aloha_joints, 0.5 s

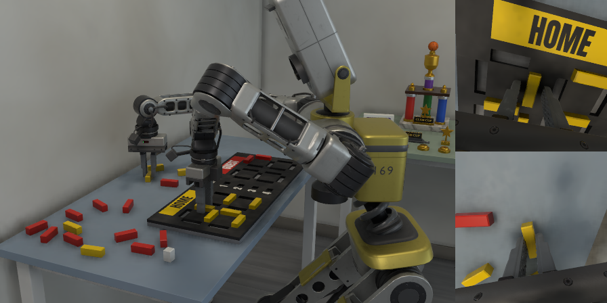R joints 89 46 -87 75 -91 92 -58, 533 -301 23, 0 0 -100, 100 -6 0, 15. L joints 125 2 -121 104 -58 58 60, 349 -33 33, 0 0 -100, -40 -92 0, 33. Torso joints 231. Base. Camera 277 1219 592, 1 -95 -31, -100 -1 0
[2.178, 0.027, -2.111, 1.813, -1.004, 1.005, 1.039, 0.30, 1.551, 0.803, -1.515, 1.306, -1.593, 1.606, -1.005, 0.14, 0.231, 0.000, 0.000, 0.000]

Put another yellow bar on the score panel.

[2.220, 0.098, -2.069, 1.778, -0.951, 1.107, 0.963, 0.30, 1.605, 0.805, -1.495, 1.324, -1.576, 1.668, -1.057, 0.00, 0.231, 0.000, 0.000, 0.000]
